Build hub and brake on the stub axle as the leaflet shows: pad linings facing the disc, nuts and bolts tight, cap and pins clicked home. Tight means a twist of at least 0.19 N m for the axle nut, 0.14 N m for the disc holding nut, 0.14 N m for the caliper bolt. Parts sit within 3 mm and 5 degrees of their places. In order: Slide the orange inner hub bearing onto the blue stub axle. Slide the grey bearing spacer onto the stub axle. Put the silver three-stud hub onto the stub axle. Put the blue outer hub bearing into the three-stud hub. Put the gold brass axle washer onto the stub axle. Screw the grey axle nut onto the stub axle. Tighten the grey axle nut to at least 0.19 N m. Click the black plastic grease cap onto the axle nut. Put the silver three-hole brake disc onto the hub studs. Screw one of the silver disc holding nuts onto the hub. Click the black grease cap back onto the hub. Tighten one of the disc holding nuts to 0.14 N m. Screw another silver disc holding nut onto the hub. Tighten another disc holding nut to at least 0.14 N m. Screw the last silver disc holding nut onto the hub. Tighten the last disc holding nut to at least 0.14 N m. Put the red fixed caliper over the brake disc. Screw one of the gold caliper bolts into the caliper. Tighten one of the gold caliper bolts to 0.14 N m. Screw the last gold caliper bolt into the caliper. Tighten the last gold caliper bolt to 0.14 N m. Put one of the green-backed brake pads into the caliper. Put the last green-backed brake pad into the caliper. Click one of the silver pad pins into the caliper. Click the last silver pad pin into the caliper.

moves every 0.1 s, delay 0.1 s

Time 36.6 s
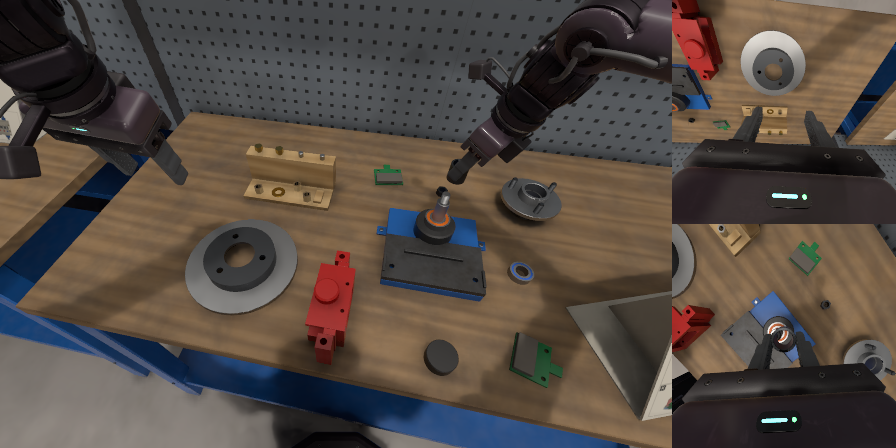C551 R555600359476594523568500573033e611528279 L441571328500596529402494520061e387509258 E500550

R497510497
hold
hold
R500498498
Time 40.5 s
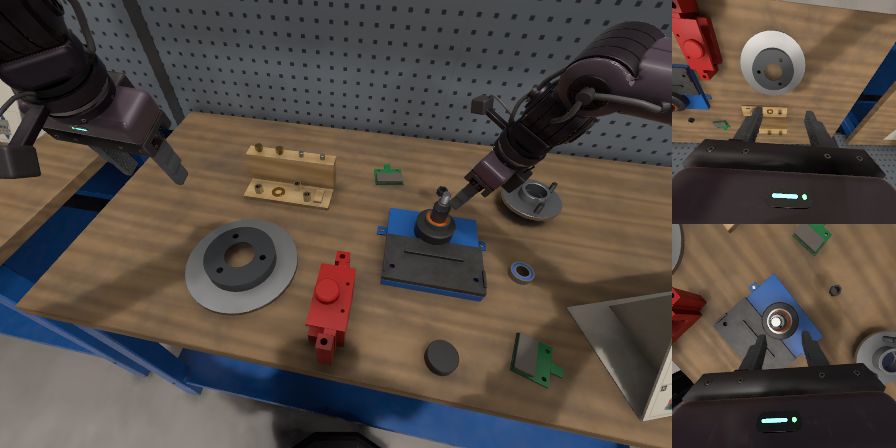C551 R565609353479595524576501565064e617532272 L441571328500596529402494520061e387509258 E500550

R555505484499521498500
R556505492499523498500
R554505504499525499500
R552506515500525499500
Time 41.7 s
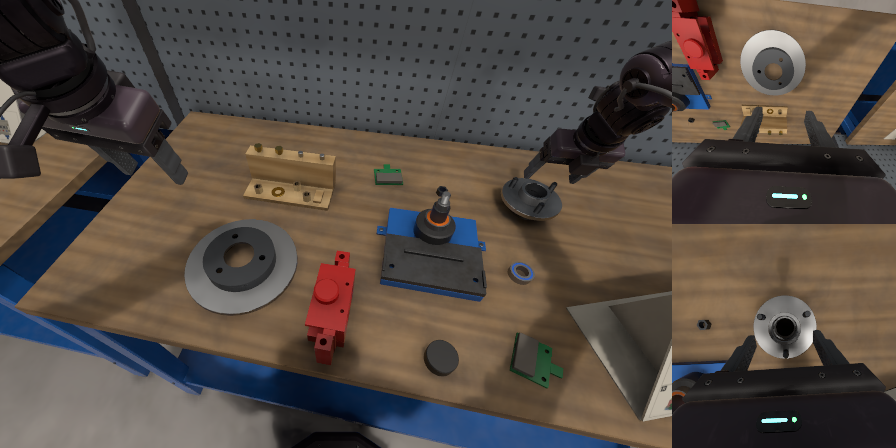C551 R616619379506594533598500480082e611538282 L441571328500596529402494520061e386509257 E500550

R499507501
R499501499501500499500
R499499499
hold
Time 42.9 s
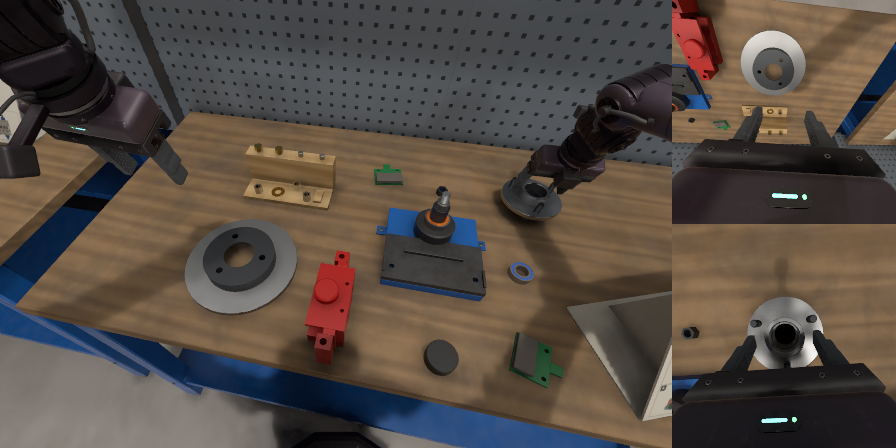C551 R616630380507594533598500480082e610543284 L441571328500596529402494520061e386509258 E500550

R500512498
R499507499500500500500
R499503498
hold
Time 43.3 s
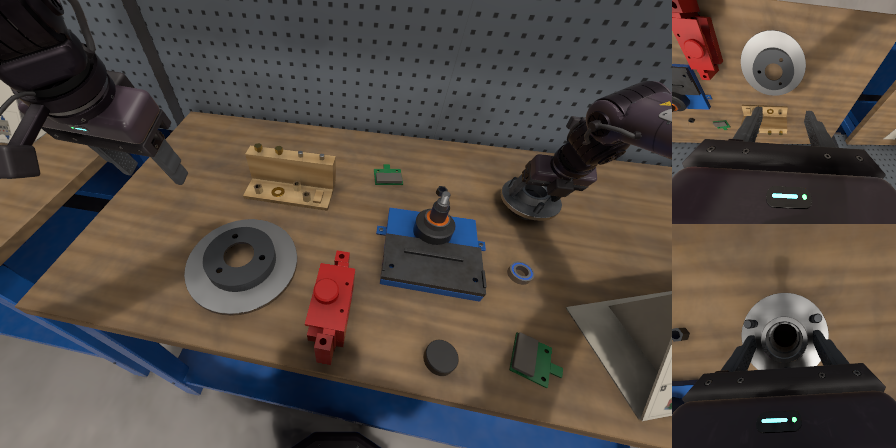C551 R616634380507594533598500480082e610545285 L441571328500596529402494520061e386509258 E500550

R500499499500500500460
R500499499500500500460
R500499498500500500460
hold
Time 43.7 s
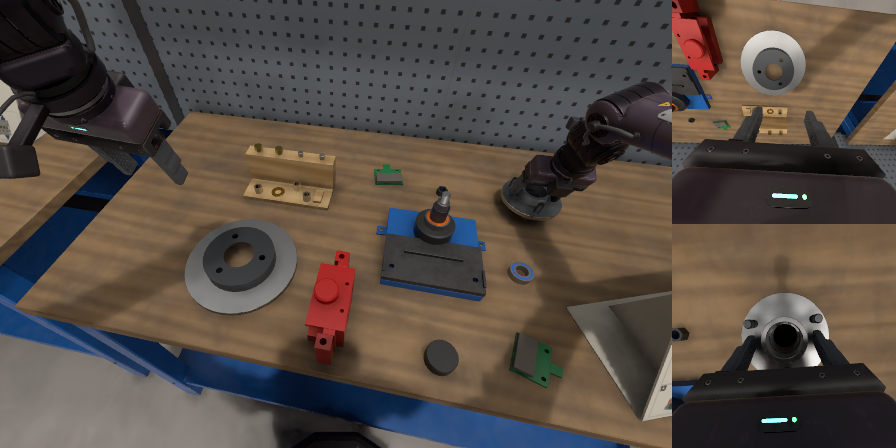C551 R616634380507594533598500480080e610545285 L441571328500596529402494520061e386509258 E500550

R499498499500500500460
R499498499500500500460
R499498499500500500490
R499498499500500500490
R499498499500500500490
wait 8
R499495499
R500490498
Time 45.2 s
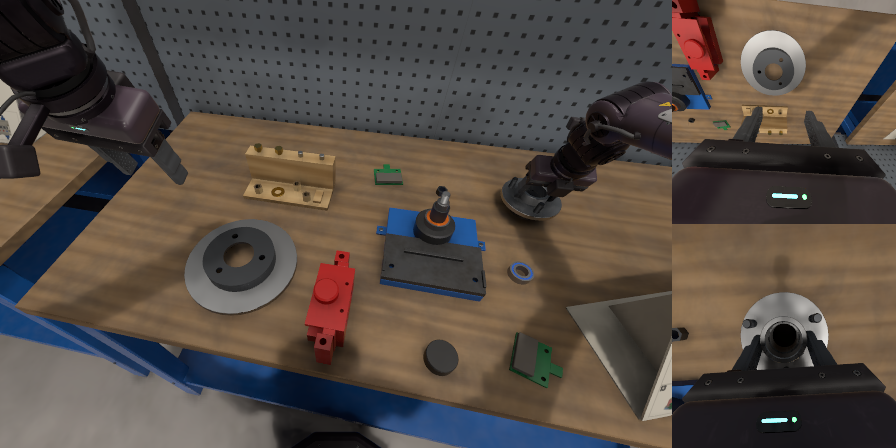C551 R616634380507594533598500480062e610545285 L441571328500596529402494520061e386509258 E500550

R500484498
R499476499 L498499497
R496471499
R495465496501498500500
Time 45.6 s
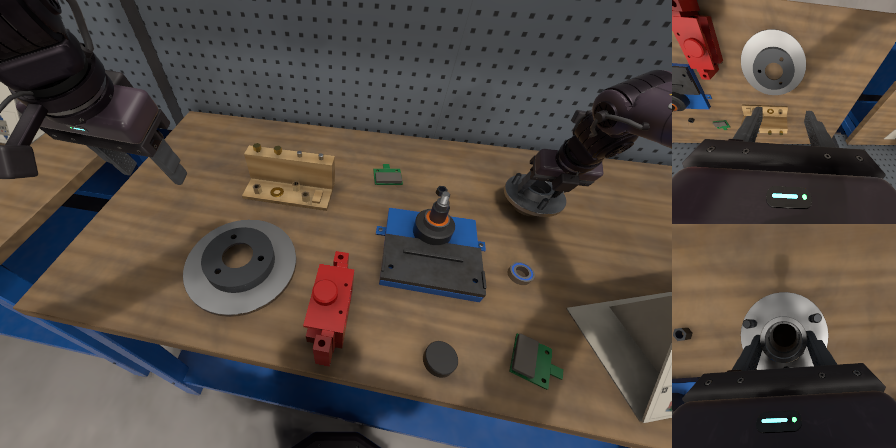C551 R616629379507595532598500480062e610542283 L441570328500596529402494520061e385509256 E500550

R491464495501495500500
R488466495502492500500
R485466493501490499500
R484462493501489500500
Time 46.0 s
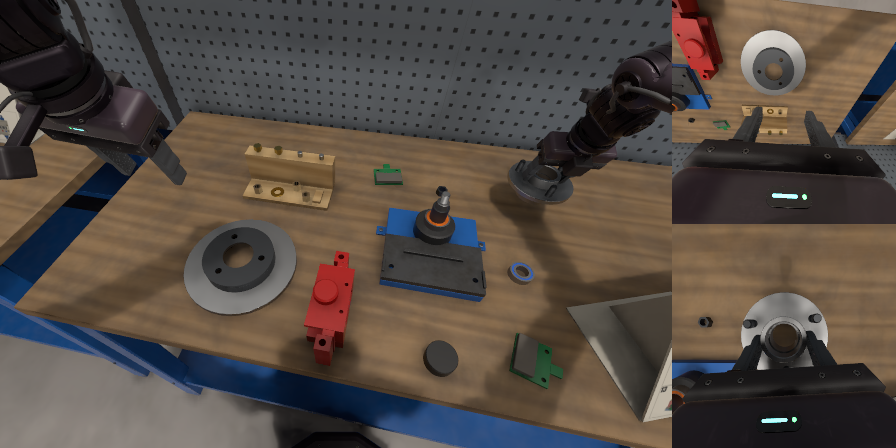C551 R612616377503595532600500491062e612537280 L441571328500596529402494520061e386509257 E500550

R481459493501488500500
R480459492501488500500
R479459491501486500500
R478460491501485500500
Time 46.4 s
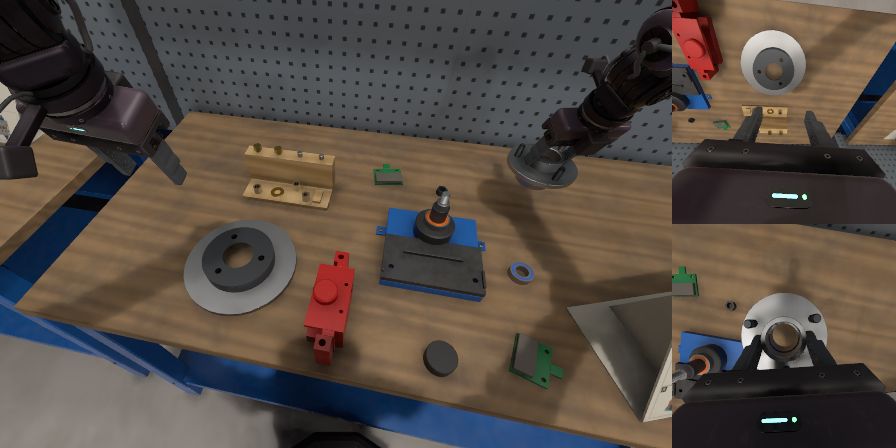C551 R604601375496595532599500511061e612531277 L441571328500596529402494520061e386509257 E500550

R475463490501483500500
R471468489501481501500
R469479488501479500500
R468491485499478499460
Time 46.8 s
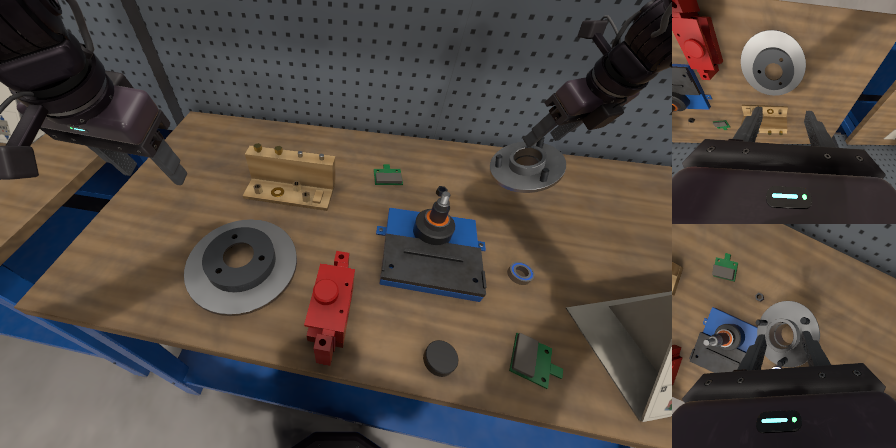C551 R592588372487594532592500539052e613527276 L441571328500596529402494520061e386509258 E500550

R475497490499482500460
R489500496499491500460e495495503
hold
R501500498500501500460
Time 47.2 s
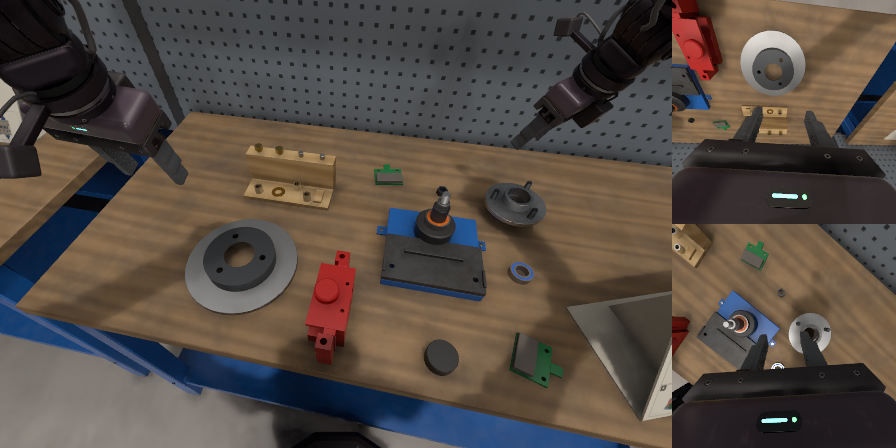C551 R586588369482594528584500554032e612525276 L441571328500596529402494520061e387509258 E500550

R500499497500501500468
hold
hold
R505506501500502500500
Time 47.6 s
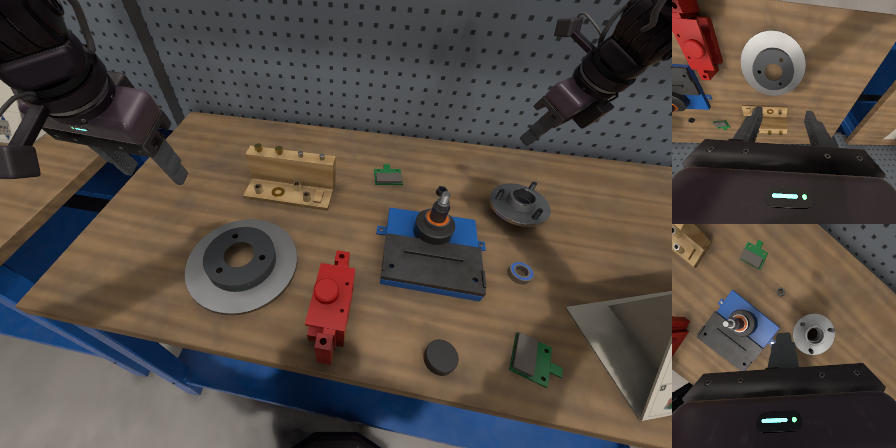C551 R586587369482594528585500553000e612525276 L441571328500596529402494520061e387509258 E500550

R511515502500505500540
R519525504500508500540
R526532506500510500540
R531539508501512500540
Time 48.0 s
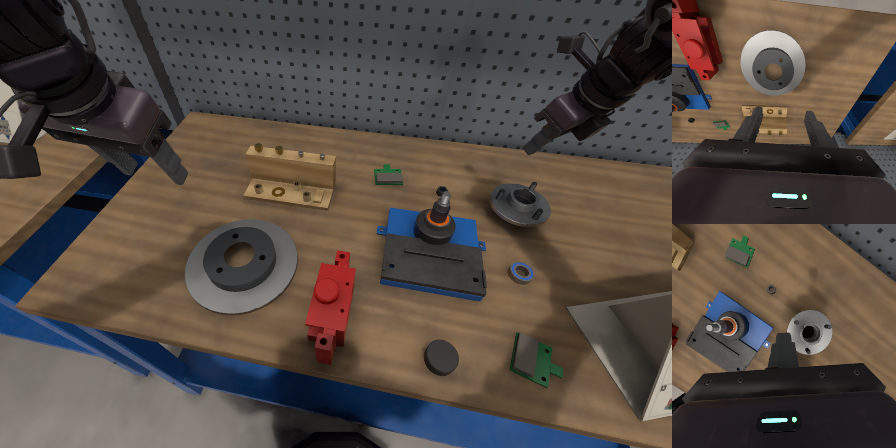C551 R594598371485594530590500543000e613529276 L441571328500596529402494520061e387509258 E500550

R533543508501514500540
R529540506501512500540
R521534505501509500540
R512526502501505500540
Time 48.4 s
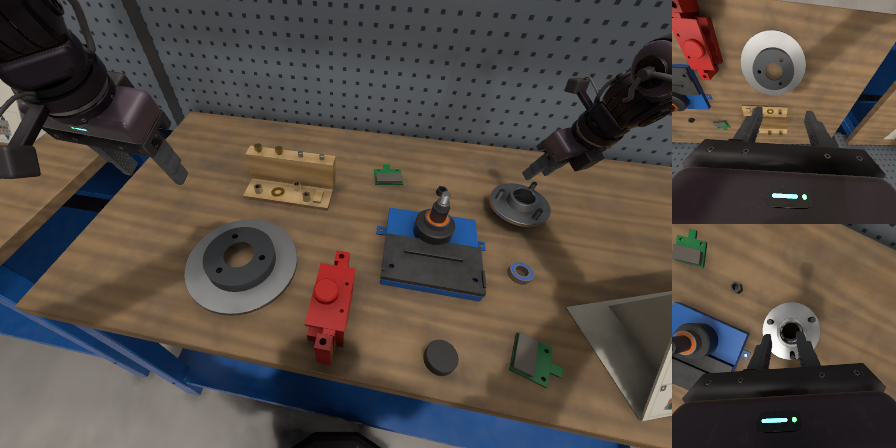C551 R606616375491594532596500527049e615537278 L441571328500596529402494520061e386509258 E500550

R504518500501502500533
R500509499
hold
hold
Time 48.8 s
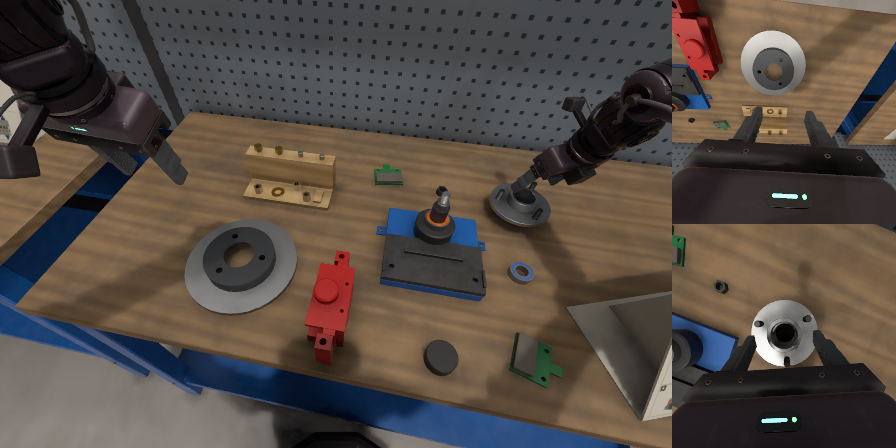C551 R608621375491594533597500525082e615540278 L441571328500596529402494520061e386509258 E500550

hold
R499503499500499499500
R499509499
R499516499500499500500
R499519499500499500500
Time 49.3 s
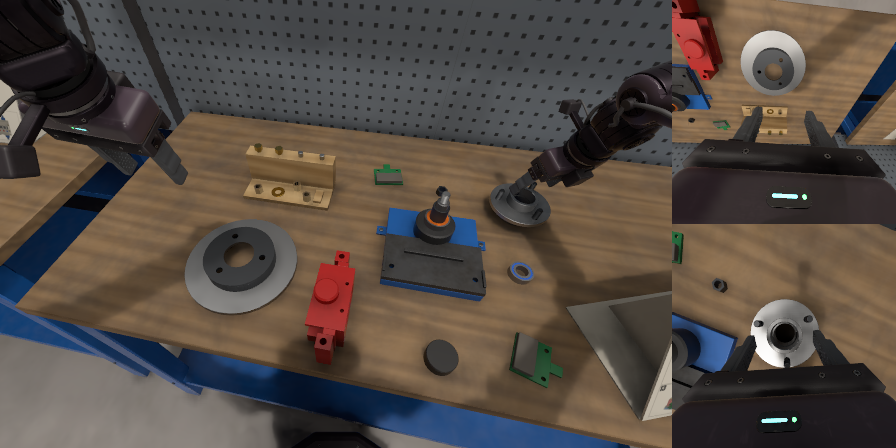C551 R608624375491594533597500526082e615541279 L441571328500596529402494520061e386509258 E500550

R499519498
R499515498
R500511499
R500507499
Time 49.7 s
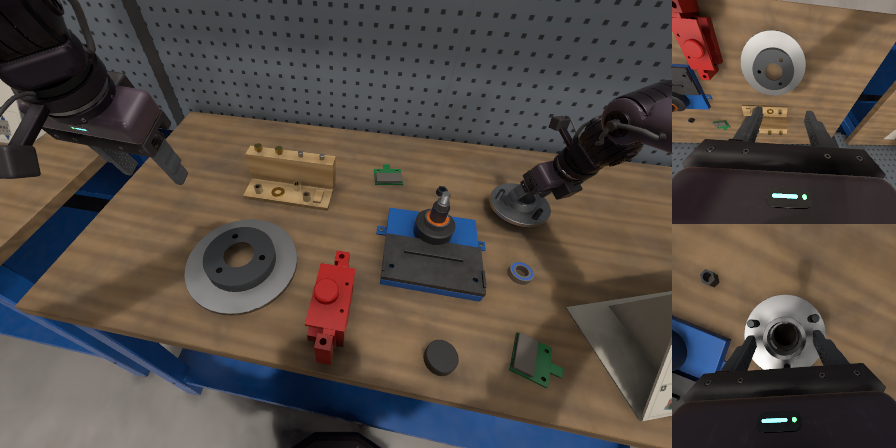C551 R607632375491594533596500527082e614544280 L441571328500596529402494520061e386509258 E500550

R499503499
hold
hold
R500499498500500500460
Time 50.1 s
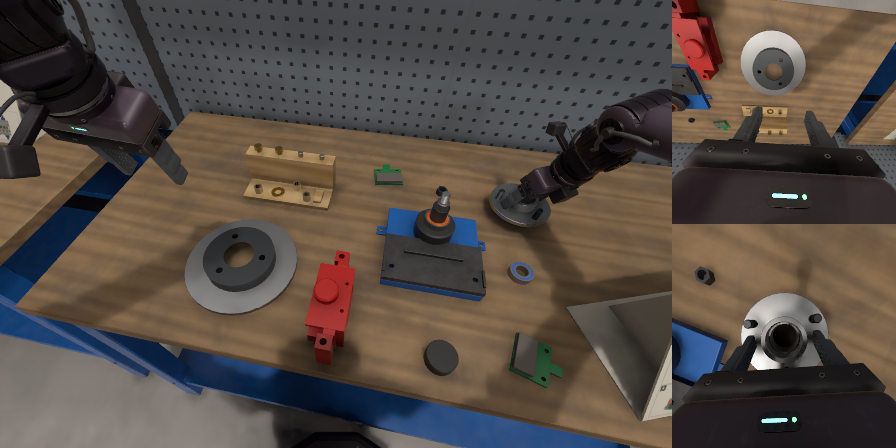C551 R607634375491594533596500527082e614545280 L441571328500596529402494520061e386509258 E500550

R500499498500500500460
R500499499500500500460
hold
R499499499500500500460
R499499499500500500490
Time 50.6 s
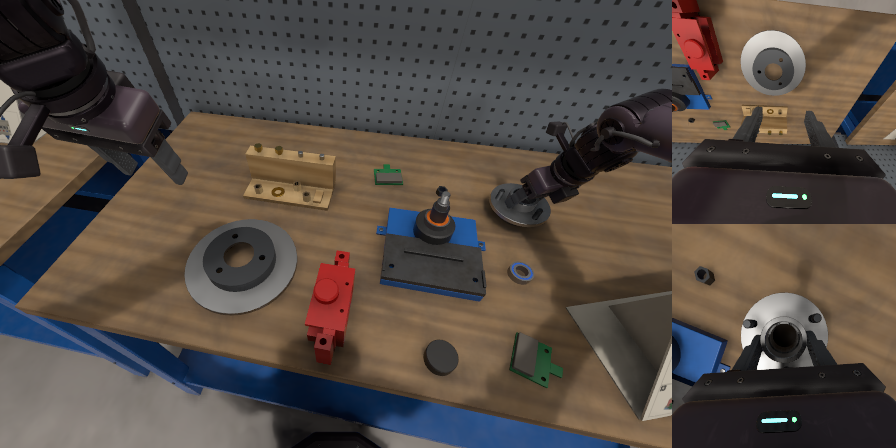C551 R608634375491594533596500527062e614545280 L441571328500596529402494520061e386509258 E500550

R499499499500500500490
R499499499500500500490
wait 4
R499495499e497496503
R499490499e498493501
R499484499
R499477499
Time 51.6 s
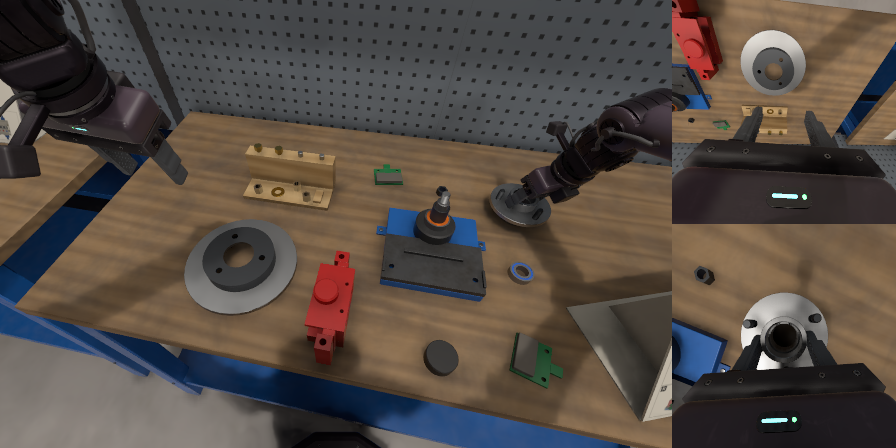C551 R608634374491594532596500527062e614543279 L441571328500596529402494520061e386509257 E500550

R497471499502499499500
R496470498
R493466496501497500500
R490465496501495501500
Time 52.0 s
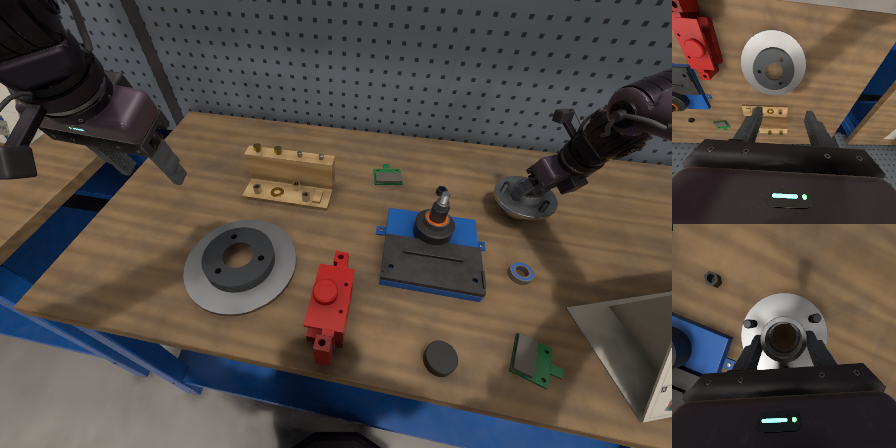C551 R607625374492594532596499528062e614539278 L441570328500596529402494520061e386509257 E500550

R487464496501494501500
R486464494501493500500
R485461494501492500500
R483460492501491501500
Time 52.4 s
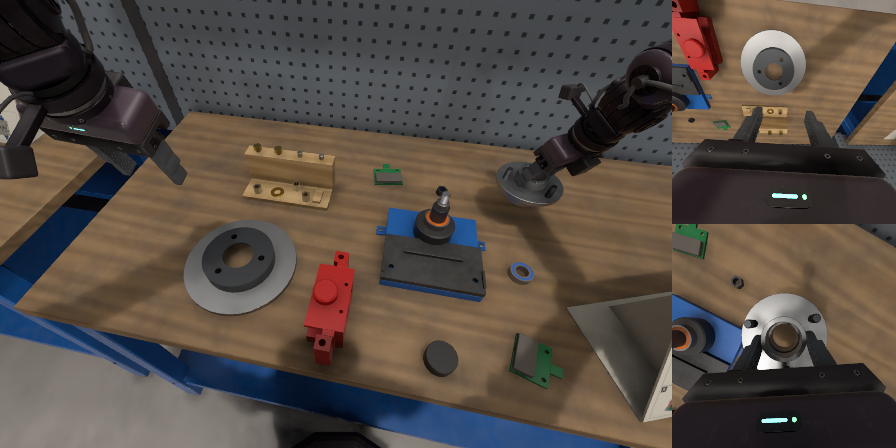C551 R602611373488594531593500538061e614534276 L441571328500596529402494520061e386509257 E500550

R482459492501491500500
R482459493501491500500
R481475491499489499460
R484485494499490500460
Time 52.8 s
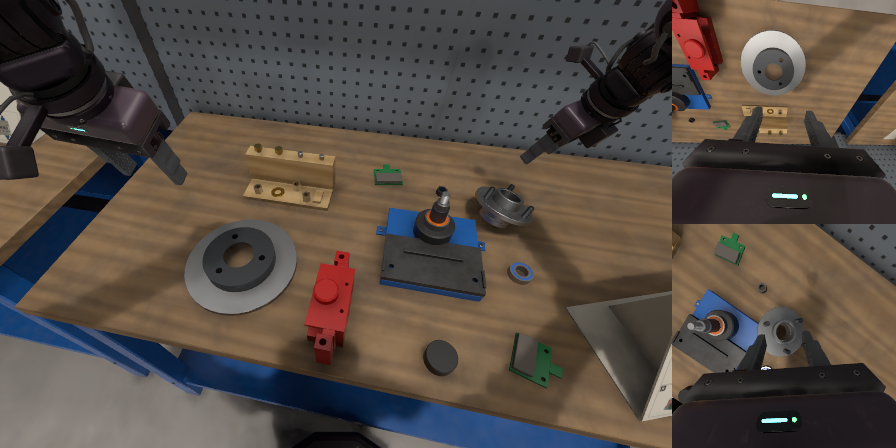C551 R595594371483594531586499551052e614528276 L441571328500596529402494520061e387509258 E500550

R492494497499495500460
hold
R500500498500500500460
R500500498500500500465
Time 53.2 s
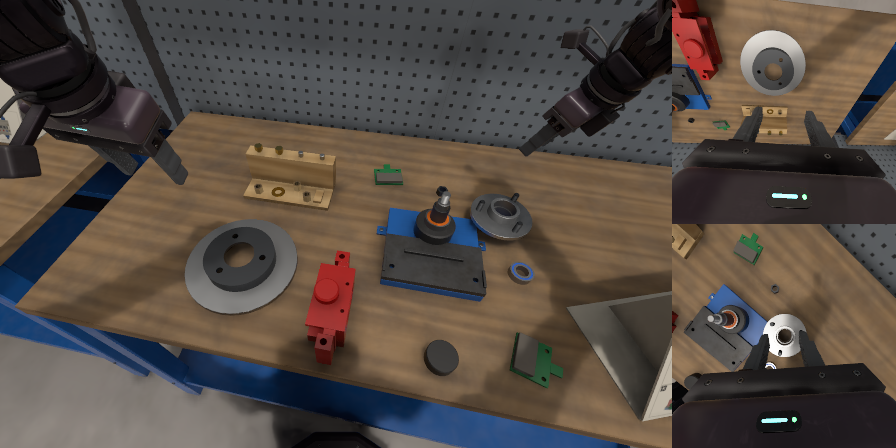C551 R592592370482594528583499557027e613527275 L441571328500596529402494520061e387509258 E500550

Re496496503
hold
hold
hold
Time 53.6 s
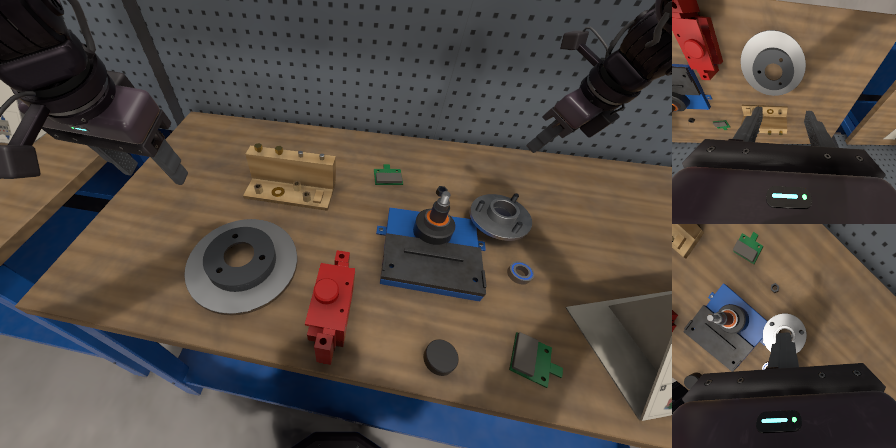C551 R592592370481594528582499557000e613526275 L441571328500596529402494520061e387509258 E500550

R500506497499503500500
R501513496498506499540
R501521495496509498540
R501529493495512498540
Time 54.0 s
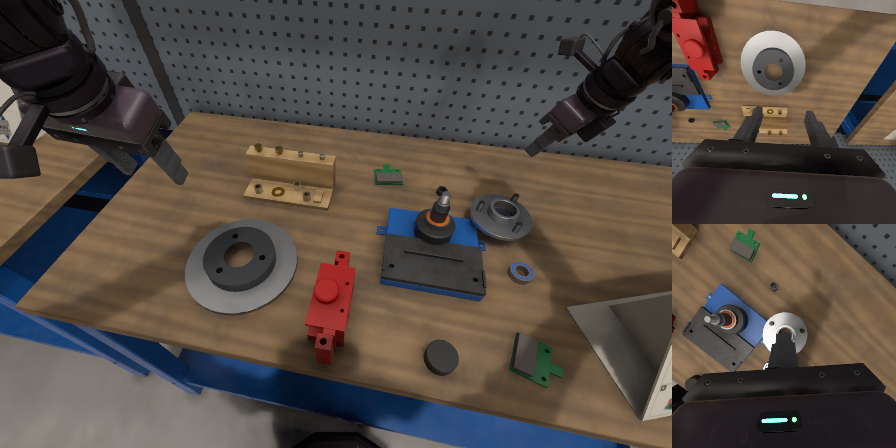C551 R592596370484595527586500551000e613528277 L441571328500596529402494520061e386509258 E500550

R502536492494514498540
R503539491494515498540
R502535493496513498540
R501529495497508498540
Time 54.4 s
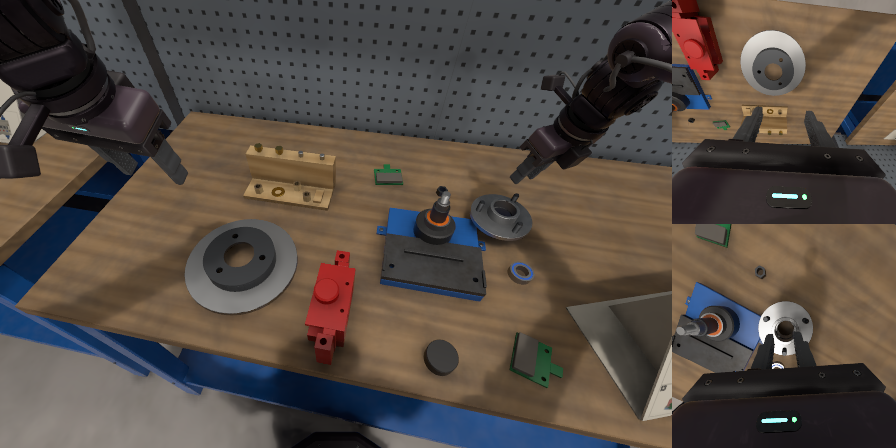C551 R593613366492597521595501532042e612534279 L441571328500596529402494520061e387509258 E500550

R500521496498504499533
R500513498
R500506498
hold
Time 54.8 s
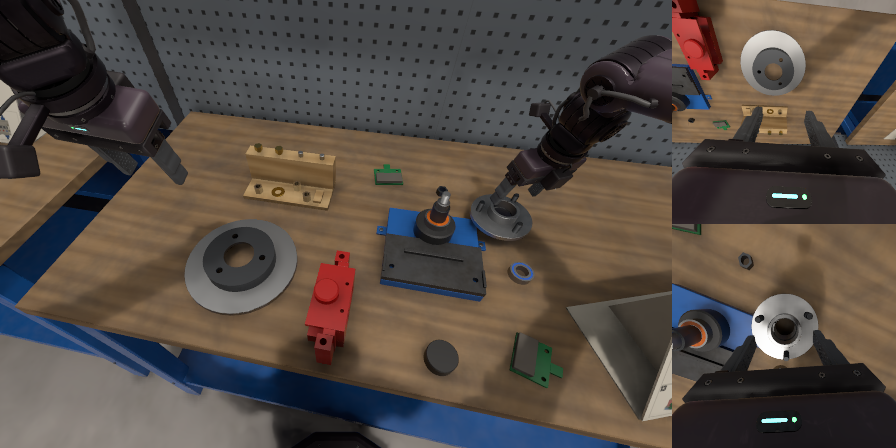C551 R593621366494598519596501527082e612536281 L441571328500596529402494520061e387509258 E500550

hold
hold
R499504500500501499500
R499510500
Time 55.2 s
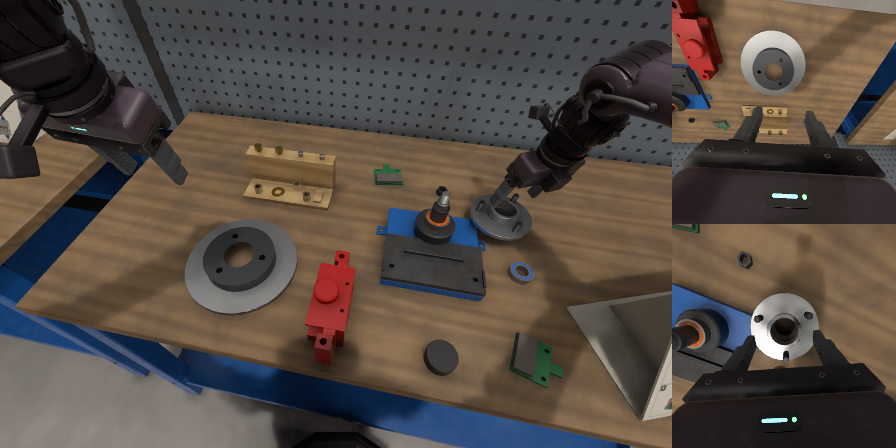C551 R593622366494598519596500526082e612537281 L441571328500596529402494520061e386509258 E500550

R499516500501501500500
R499519500501502500500
R500519499
R500516499
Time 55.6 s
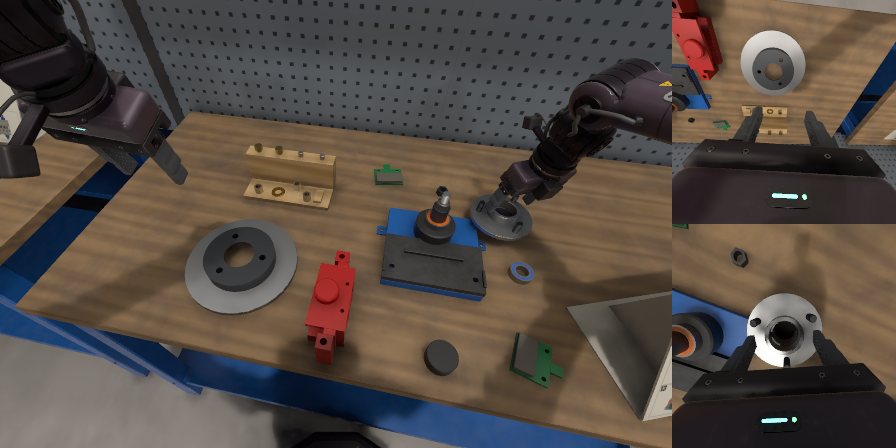C551 R593629366495598519597500524082e612540282 L441571328500596529402494520061e386509258 E500550

R500511499
R499507499
R499504499
hold
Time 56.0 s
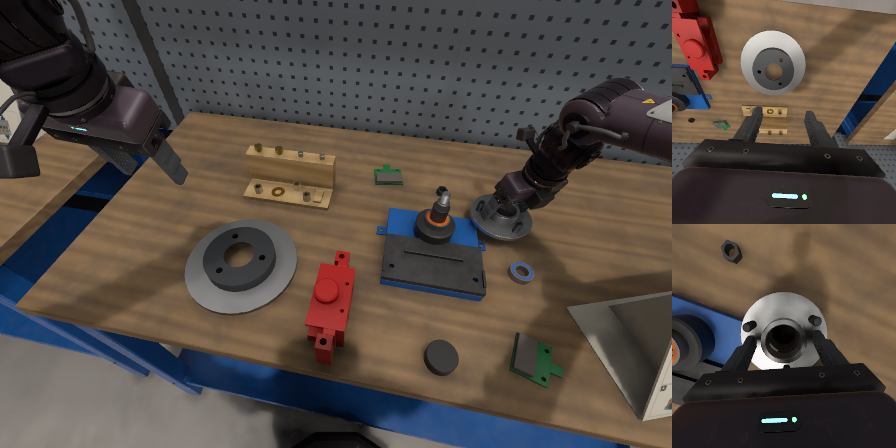C551 R593634366496598520597500524082e611542283 L441571328500596529402494520061e387509258 E500550

hold
R500499499500500500460
R500499499500500500460
R500499498500500500460
R499499498500500500460
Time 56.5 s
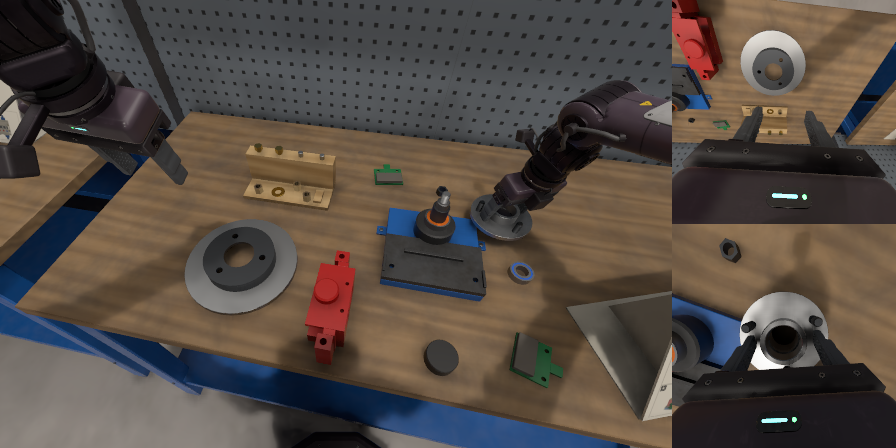C551 R593635366495598519597500524070e611542283 L441571328500596529402494520061e387509258 E500550

R499498499500500500460
R500498499500500500490
R500498499500500500490
R500498499500500500490
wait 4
R500496499
R500494499
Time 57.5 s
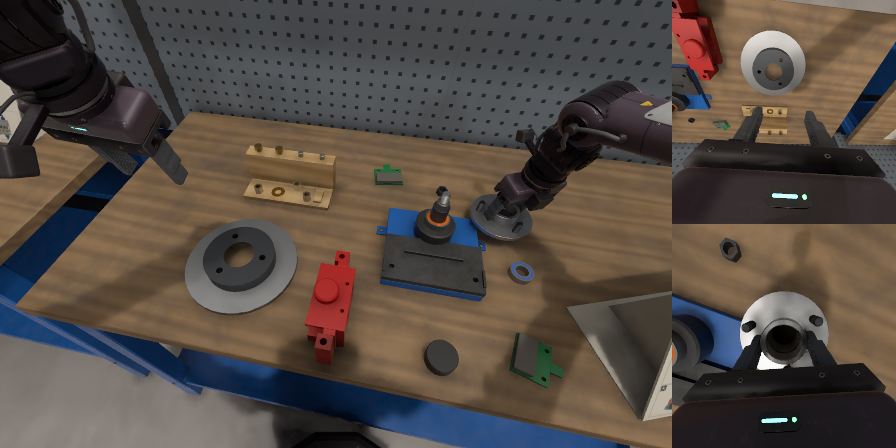C551 R593635366495598519597500524062e612542283 L441571328500596529402494520061e387509258 E500550

R500491499
R499489499
R498486499
R497484499
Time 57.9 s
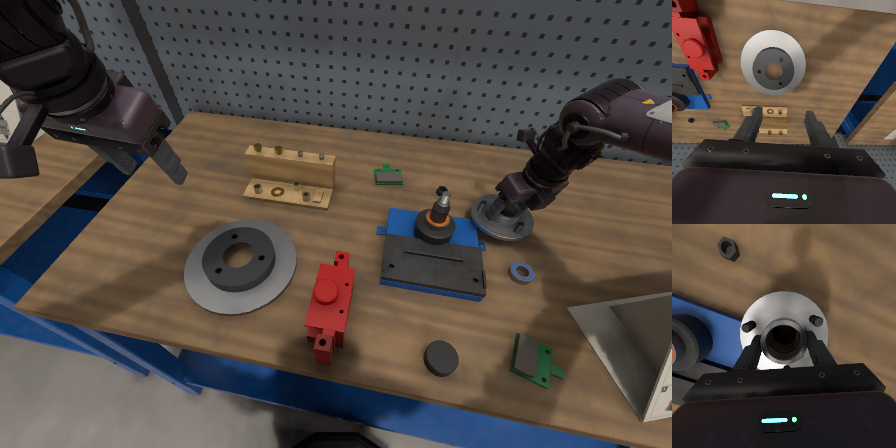C551 R593634365495598518597500524061e611541282 L441570328500596529402494520061e386509257 E500550

R498485499
R498483498
R499486498
hold
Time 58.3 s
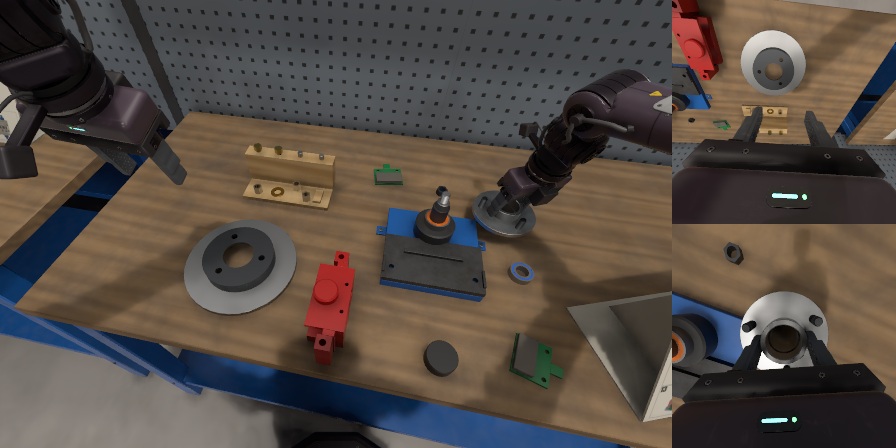C551 R593630366495598519597500524061e612540281 L441570328500596529402494520061e386509257 E500550

hold
hold
hold
hold
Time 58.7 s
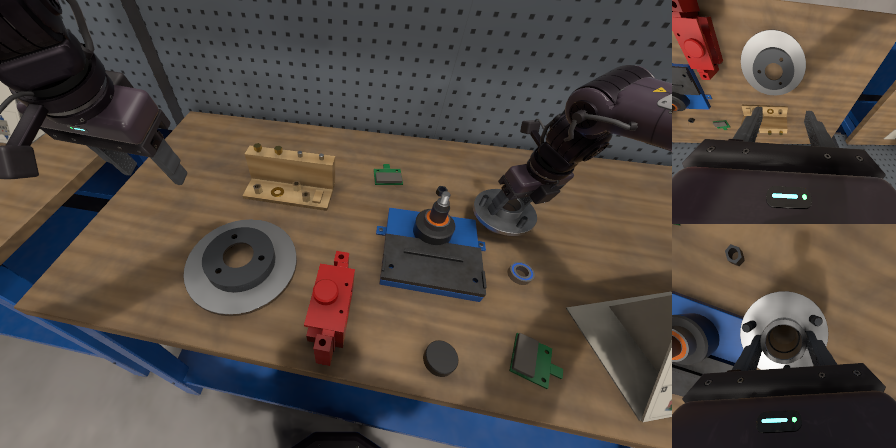C551 R593630365495598519597500524062e611540281 L441571328500596529402494520061e386509257 E500550

R498492498
R497497498
R498493498
R499491497
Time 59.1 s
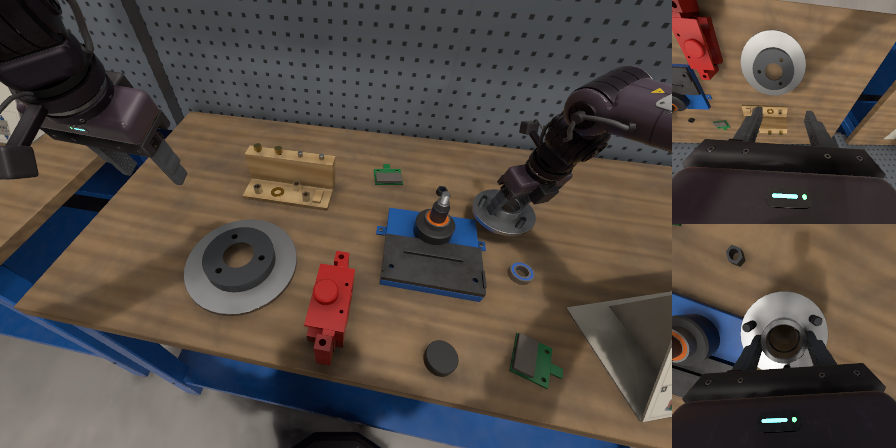C551 R593630365495598519597500524062e611540282 L441571328500596529402494520061e386509257 E500550

hold
hold
R499493497501499500500
R499493497501498500500
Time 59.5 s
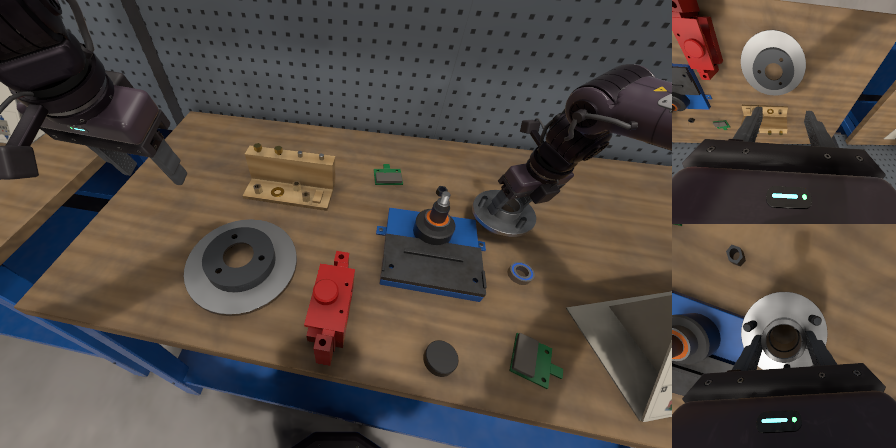C551 R593629365495598519597500525062e612540281 L441571328500596529402494520061e386509257 E500550

R499494497501497499500
R499494496501496499500
R500494495500495500500
R501493495500494500500
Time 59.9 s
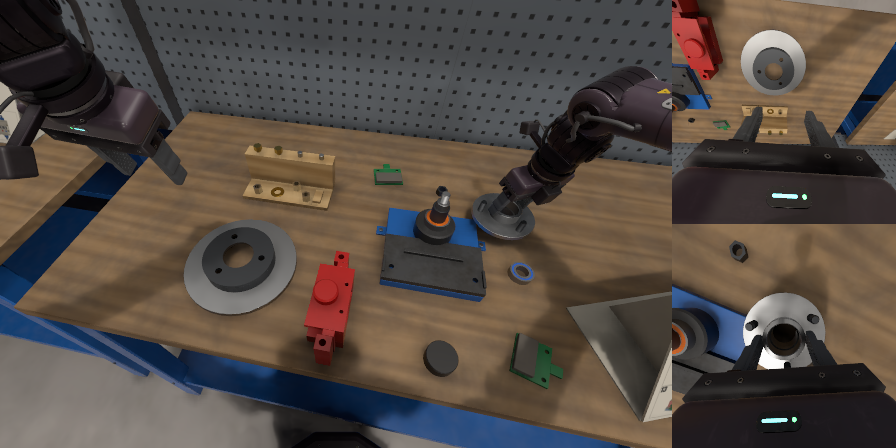C551 R593629364494598519595500530061e612540280 L441571328500596529402494520061e386509257 E500550

R501494494500493500500
R502508492499492500460
R502508496500495500460
R501504498500498500460
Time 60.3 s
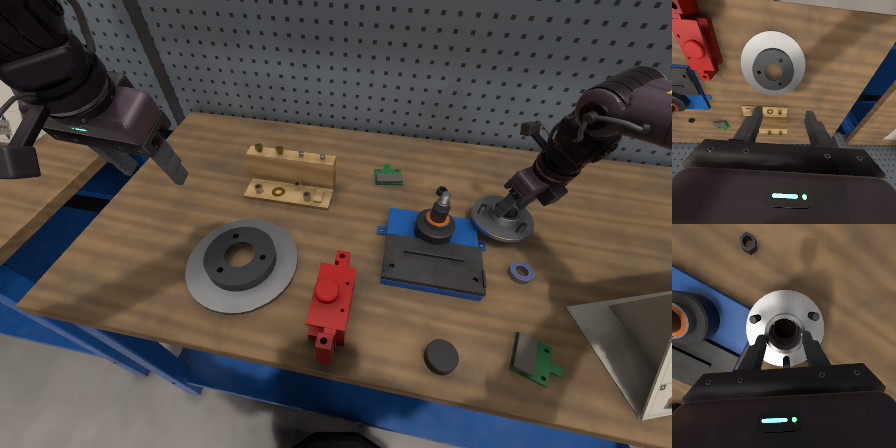C551 R594629364492598519592499540052e614540280 L441571328500596529402494520061e387509258 E500550

hold
hold
R501499499500500500460
R501499499500500500469
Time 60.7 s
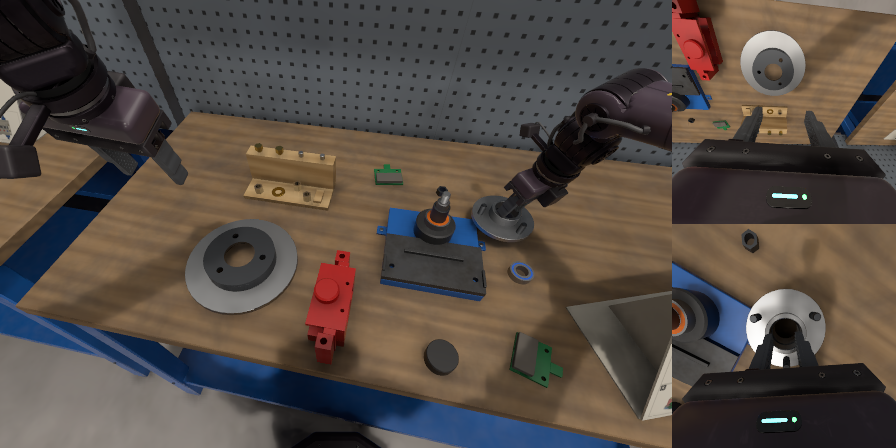C551 R594629364492598519591500540016e614540280 L441571328500596529402494520061e387509258 E500550

hold
hold
hold
R499498500500502499540
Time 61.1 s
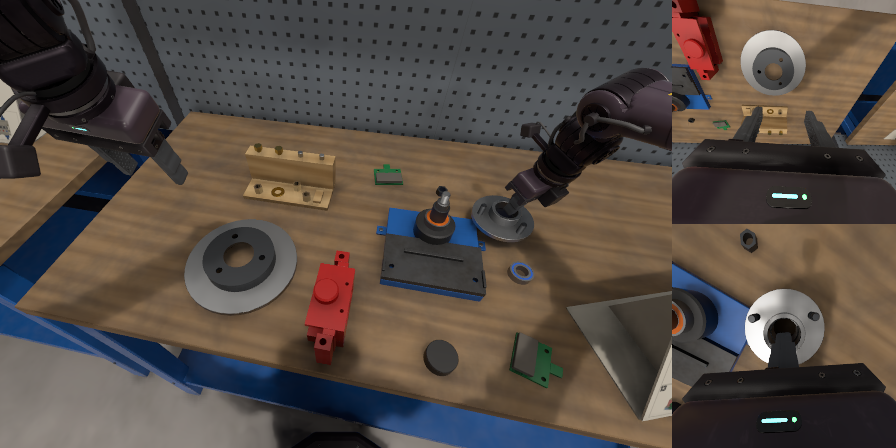C551 R594629364492598519591500540000e614540280 L441571328500596529402494520061e386509258 E500550

R499497502500503499540 L499500499
R498497502500504500540
R498498501500504500540
R499498500500502500540
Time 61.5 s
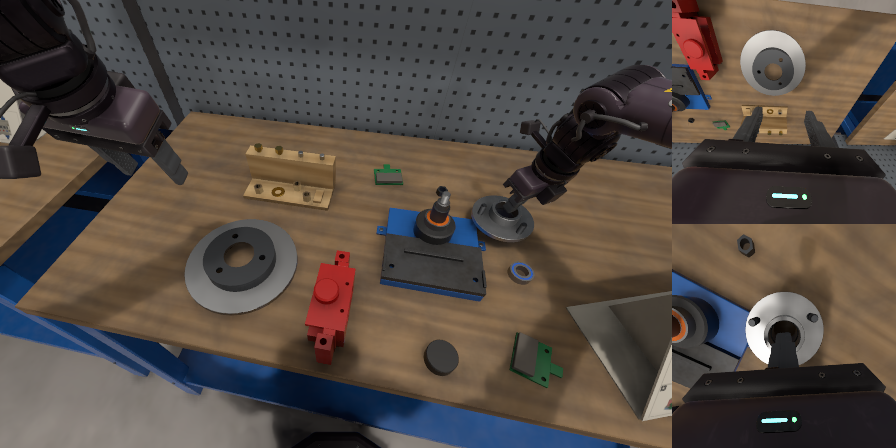C551 R594629365493598519594500535006e613539281 L441571328500596529402494520061e387509258 E500550

R500499499500500500540
R500503499500500500540
R499507499500500500540
R499508499500500500531
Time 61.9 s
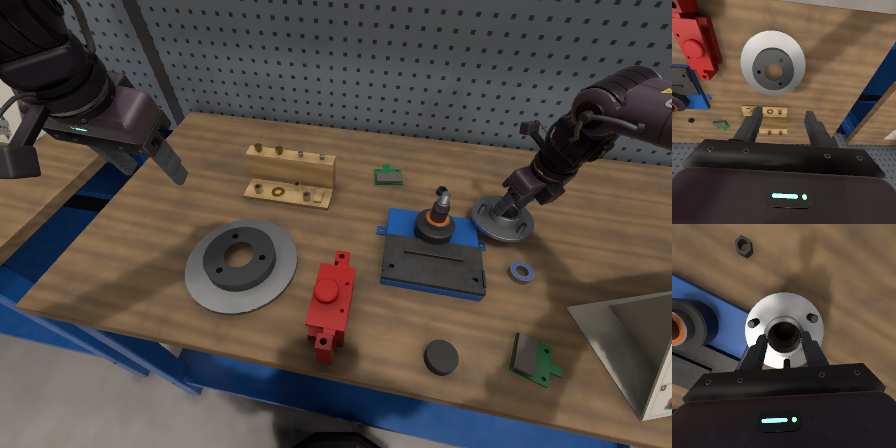C551 R594629365493598519594500535064e613540281 L441571328500596529402494520061e386509258 E500550

R499512498
R500508500
R500506499
R499503498
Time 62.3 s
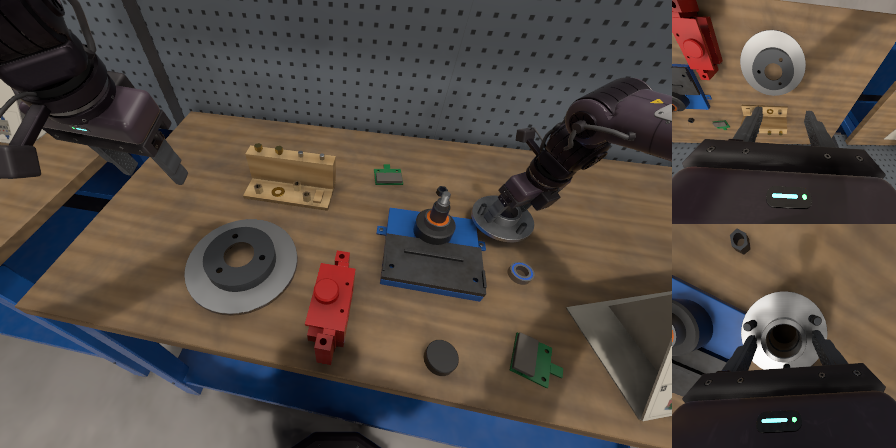C551 R594634365493598519594500535080e613542282 L441571328500596529402494520061e387509258 E500550

hold
R500499499
R500499499500500500460
R500499499500500500460
R499499499500500500460
hold
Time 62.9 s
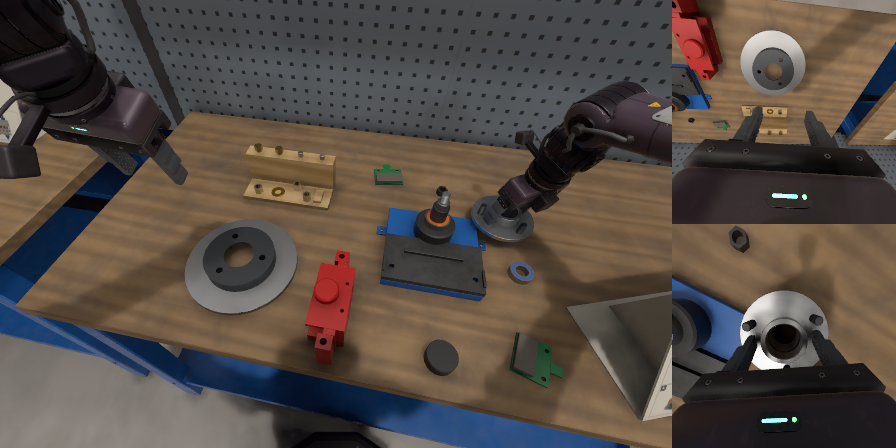C551 R594634365493598519594500535080e613542282 L441571328500596529402494520061e386509258 E500550

hold
R500499499500500500460
R499499499500500500490
R499499499500500500490
R499499499500500500490
hold
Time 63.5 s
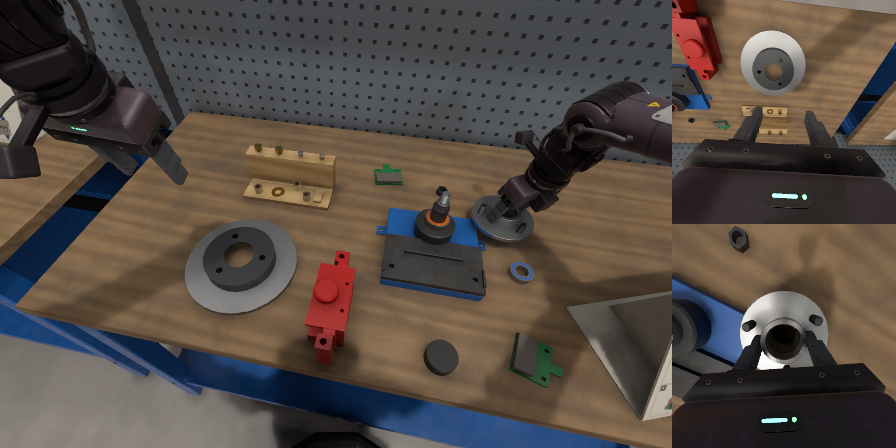C551 R594634365493598519594500535062e613542282 L441571328500596529402494520061e387509258 E500550

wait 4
R500499499
R500500499
hold
hold
R500500500
hold
hold
R500499499500499500500
R501499499500498500500
R501499498500497500500
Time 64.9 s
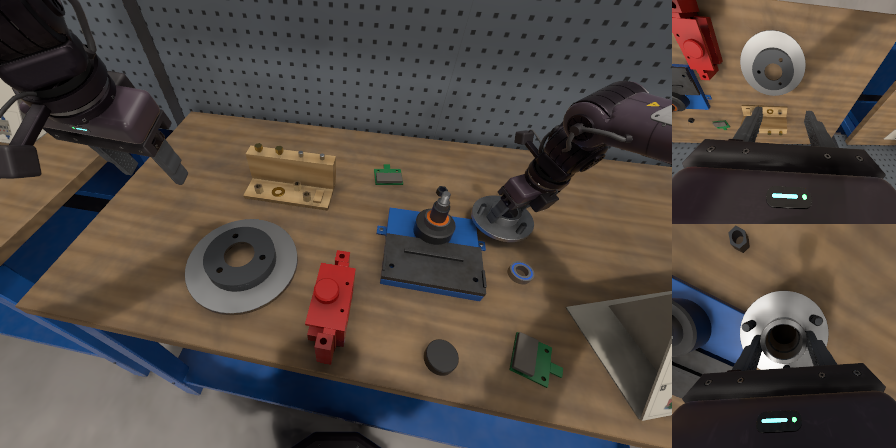C551 R594634365493598518593500536062e612542282 L441571329500596529402494520061e387509258 E500550

R502499497501496500500
R502499495501494500500
R503499493500493500500
R504499492500491499500
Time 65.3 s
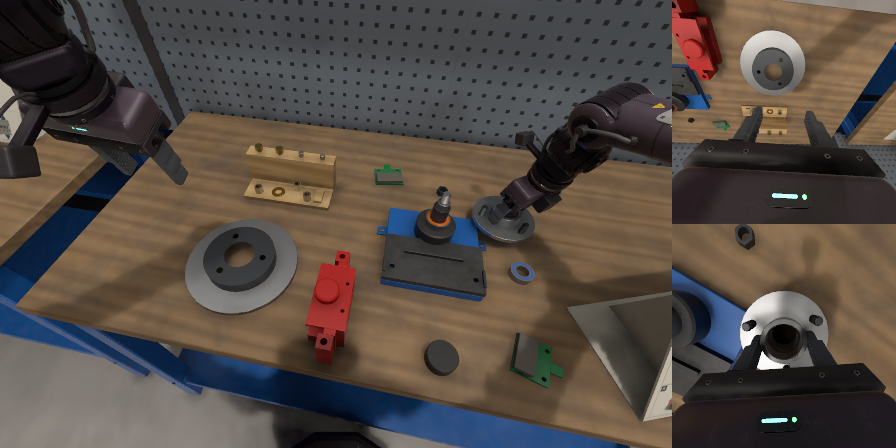C551 R594634364491598519590500544062e614542281 L441571328500596529402494520061e387509258 E500550

R504499492500490499500e502503498
R505499490499489499500e502503498
R506499490499488499500e501501499
R506499490499487499500 L500499498
